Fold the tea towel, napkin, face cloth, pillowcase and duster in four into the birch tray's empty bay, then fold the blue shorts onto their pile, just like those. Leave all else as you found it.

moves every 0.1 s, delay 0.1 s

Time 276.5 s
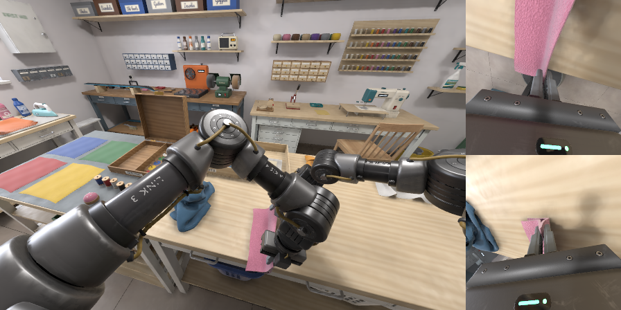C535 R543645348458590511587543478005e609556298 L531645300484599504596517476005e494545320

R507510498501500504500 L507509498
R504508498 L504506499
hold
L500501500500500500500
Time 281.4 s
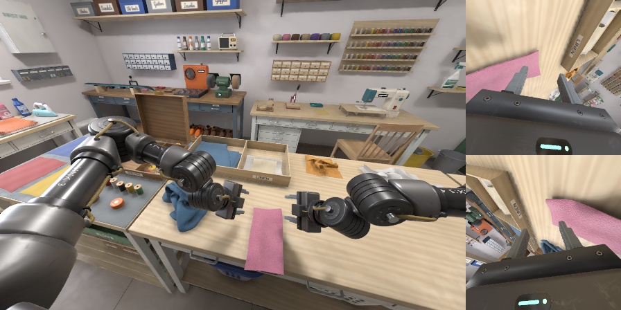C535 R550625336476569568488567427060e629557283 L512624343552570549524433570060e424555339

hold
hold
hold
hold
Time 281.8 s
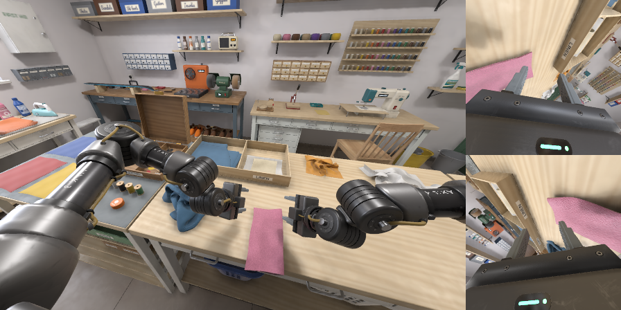C535 R549625336480565573483571432060e624557288 L513625345552566555517429569060e425559340

L499500500 B497500500
B487500500
B473500500
B459500500
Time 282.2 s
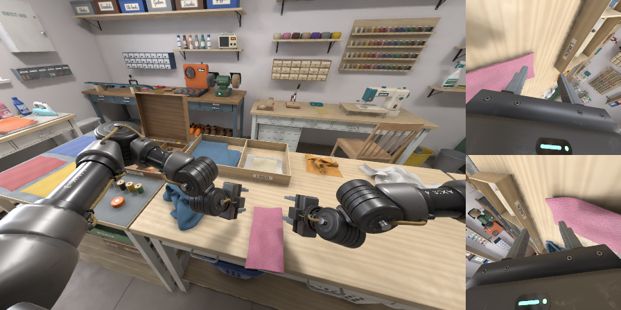C535 R549625335480566572483570431060e624557285 L513626344552566554517430569060e425559338

B448500500
B441500499
B437500499
B439500499
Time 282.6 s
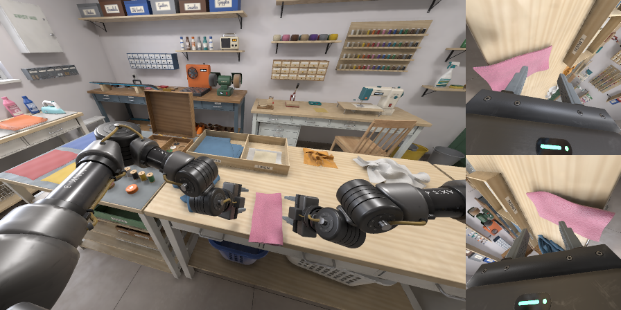C535 R549625336480565573483571432060e625557291 L513625345552566555517429569060e426559343

B444500500
B452500500
B463500500
B478500500
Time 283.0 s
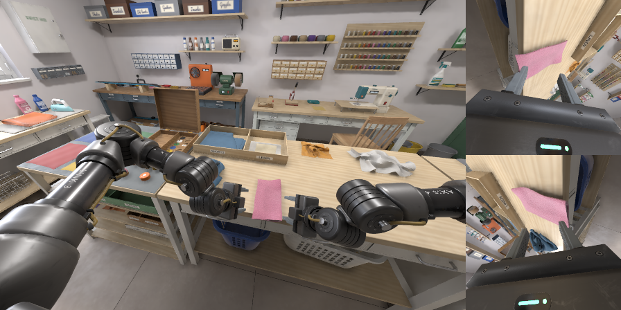C535 R549624336480565573483571432060e625557289 L513624346552565555517429568060e426559341

hold
hold
hold
hold
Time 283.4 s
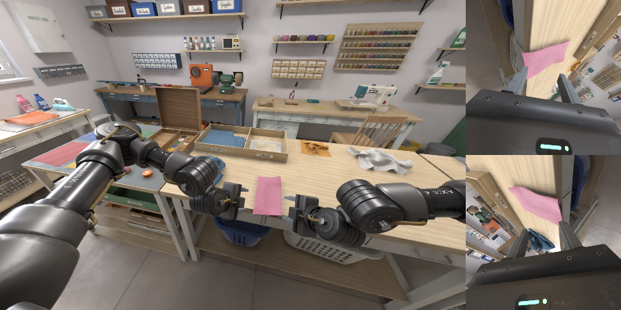C535 R549625336480565573483571432060e624557287 L513625345552566555517429569060e425559339

hold
hold
hold
hold
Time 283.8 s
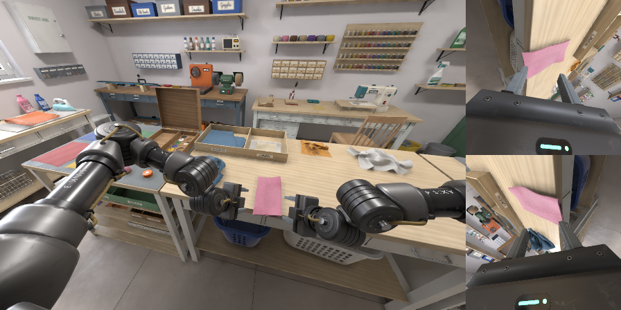C535 R549625336480565573483571432060e624557288 L513625345552566555517429569060e426559340

R498514503503499500500 L510514501503501499500
R496527505507499500500 L519527499507501497500
R496535506509499500500 L523535498508501497500
R498533507509499499500e519575467 L523533499508501497500e494559492
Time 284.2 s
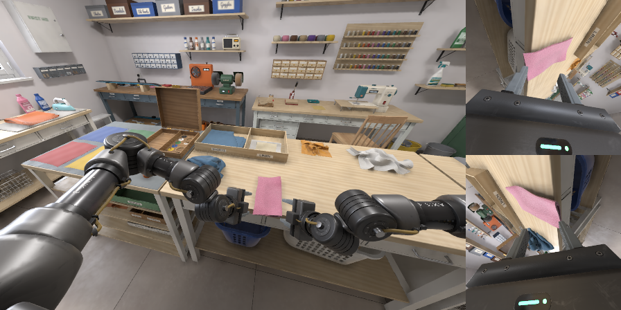C535 R548631337479561576484575435060e627566286 L518631345554561558516425565060e427567340

R498529505508499499500e514568465 L520529500507501497500e488555487
R498525504507499499500e507562466 L516526499507501498500e490549487
R498522505507499499500e500559468 L514523499507501498500e501535490
R500521507507500499500e496549474 L511521502506501498500
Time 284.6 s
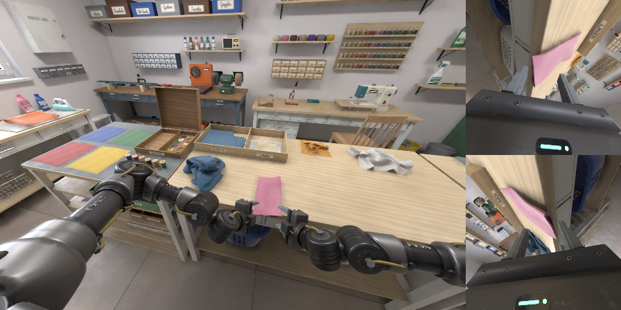C535 R547643339479555581486580442060e631593274 L525643345556554562515419557060e424589336

R503519508507500500500 L507518507506500498500
R503518509506500499500 L504517510506500498500
R503517510506500499500 L502517510506500498500e513509498
R502512511 L501512512e501516494
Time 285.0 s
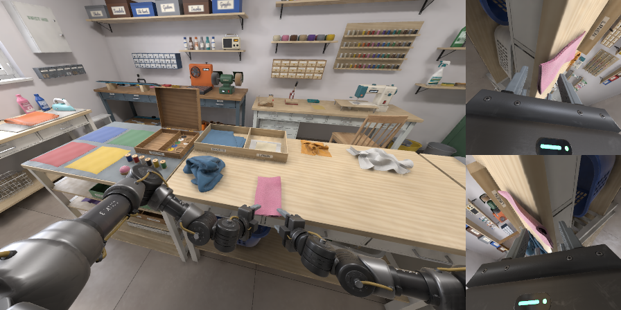C535 R548651343479548586488585450060e628609266 L528652348558547566513414550060e431595335

R503506513502500500500 L502505514502500499500e495512495
R503499516 L503499516
R503498516 L504497516
R503495513 L504495512
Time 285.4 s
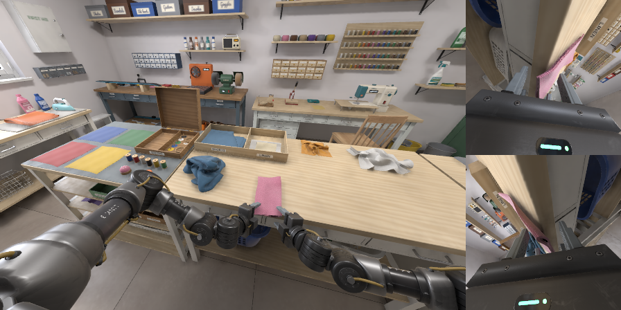C535 R549653348480546586488586451060e627609267 L529653353558546567512413549060e429597333

R502492506 L502492506
R501489502 L500489502
R500488500 L499488500
R500491500 L500491500
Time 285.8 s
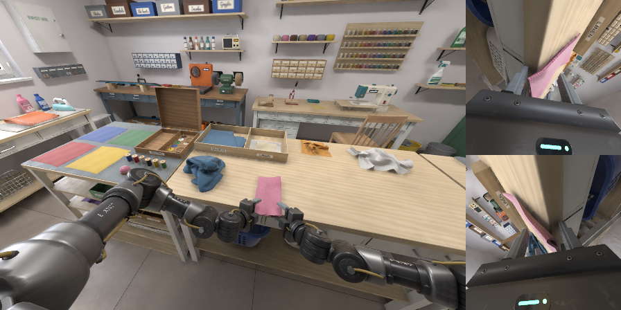C535 R550650350479546586488586451060e628607269 L530650355558546567512413549060e428596334

hold
R500499500
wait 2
R499500499500500500490 L500500499500500500490
R499501498500500500480 L500500498500500500480
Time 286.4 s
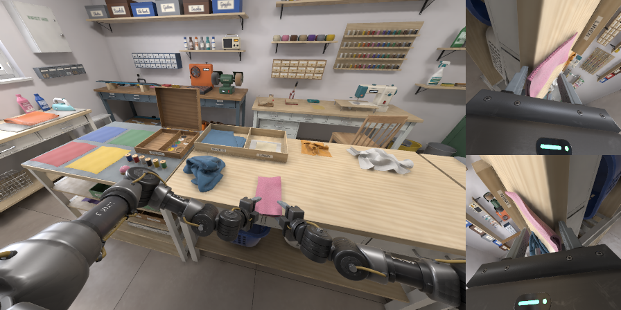C535 R550648350479546586488586451060e629605269 L530648355558546567512413549060e428595334

R499501497 L499501497
R500501497501500500480 L500499498500500499481
R500500498 L500499499
R500500500501500500490 L500500500501500500490
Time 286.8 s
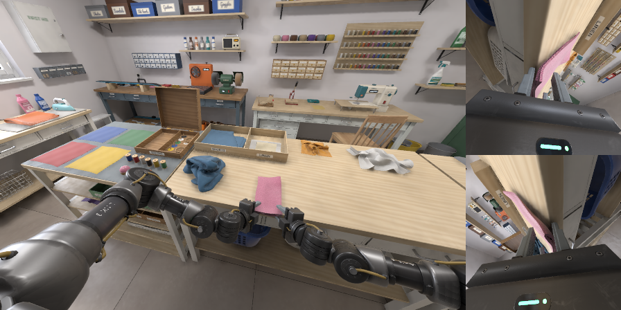C535 R550648349479546586488586451031e628606268 L529649354558546567512414549031e427595334

R499503498 L500503499
R500503498500500500491 L500503498500500500490
R500503497 L500503498
R500502498500500500495 L499502498500500500496
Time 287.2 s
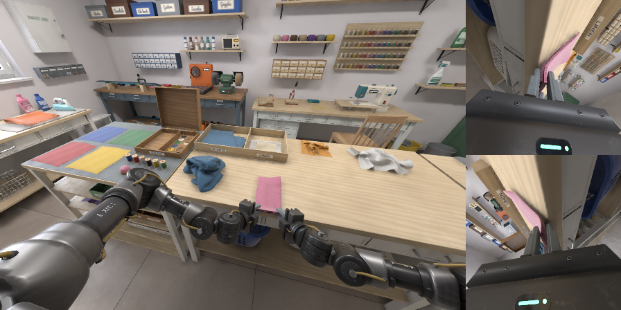C535 R549649348479546587488587451012e628608267 L529649353558546567512414549011e428596334

R499502498 L499501498
R499501498 L499501498
L500501498
R500500498
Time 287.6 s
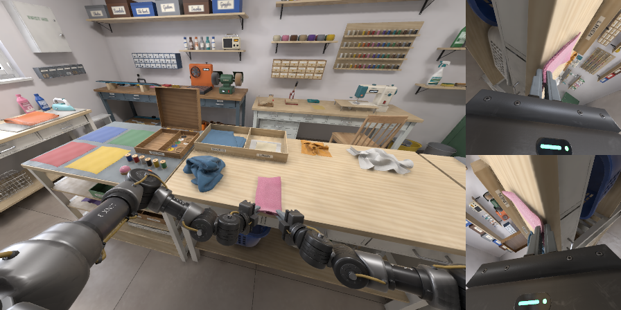C535 R549650348479546587488587451007e628608267 L529650353558546567512414549007e428596334

hold
hold
hold
R500488504497500501500 L501488503497500500500
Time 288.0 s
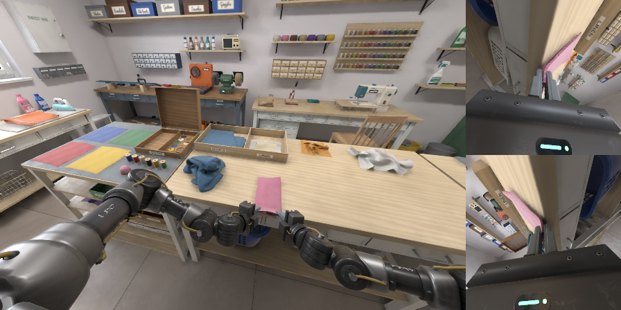C535 R549650347479546587488587451007e628608267 L529650352558546567512414549007e428596334

R501476508494500501500 L502476507494500501500e489485504
R502466511492500502500 L502467511492500502500e492476507
R503467510491500502500 L501467511491500503500e501474509
R503466511490500502500 L501466512490500503500e509471509
